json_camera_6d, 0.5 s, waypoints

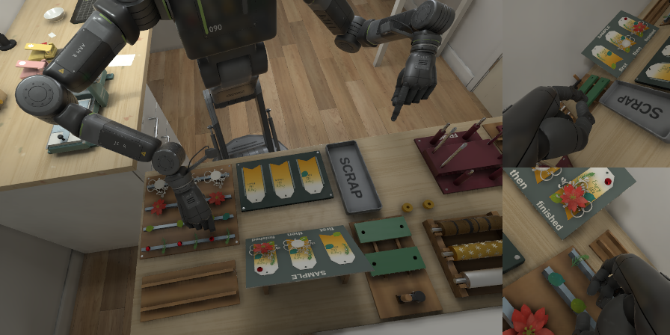R -125 151 772, 11 54 84, 43 73 -53, 12, tips 17 28 106, 17 67 108, 6 43 74, -10 40 66, -21 39 60. L 410 -170 733, 0 71 70, 32 -67 67, 0, tips 33 -78 94, 29 -110 122, 6 -40 64, -10 -38 59, -22 -38 55. Base. Camera 747, -9 -50 -86
{"right": {"position": [-0.125, 0.151, 0.772], "rotation": [0.893, -0.423, 0.151, 0.435, 0.731, -0.526], "gripper": 0.012, "thumb": [0.017, 0.028, 0.106], "index": [0.017, 0.067, 0.108], "middle": [0.006, 0.043, 0.074], "ring": [-0.010, 0.040, 0.066], "little": [-0.021, 0.039, 0.060]}, "left": {"position": [0.410, -0.170, 0.733], "rotation": [-0.948, -0.222, 0.229, 0.319, -0.667, 0.673], "gripper": 0.000, "thumb": [0.033, -0.078, 0.094], "index": [0.029, -0.110, 0.122], "middle": [0.006, -0.040, 0.064], "ring": [-0.010, -0.038, 0.059], "little": [-0.022, -0.038, 0.055]}, "base": [0.000, 0.000, 0.000]}

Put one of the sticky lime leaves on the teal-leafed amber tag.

{"right": {"position": [-0.120, 0.157, 0.783], "rotation": [0.891, -0.428, 0.152, 0.440, 0.731, -0.521], "gripper": 0.012, "thumb": [0.017, 0.028, 0.106], "index": [0.017, 0.067, 0.108], "middle": [0.006, 0.043, 0.074], "ring": [-0.010, 0.040, 0.065], "little": [-0.022, 0.039, 0.059]}, "left": {"position": [0.411, -0.169, 0.734], "rotation": [-0.946, -0.228, 0.232, 0.325, -0.662, 0.675], "gripper": 0.000, "thumb": [0.033, -0.078, 0.094], "index": [0.029, -0.109, 0.121], "middle": [0.006, -0.040, 0.064], "ring": [-0.010, -0.037, 0.060], "little": [-0.021, -0.037, 0.055]}, "base": [0.001, 0.000, 0.000]}
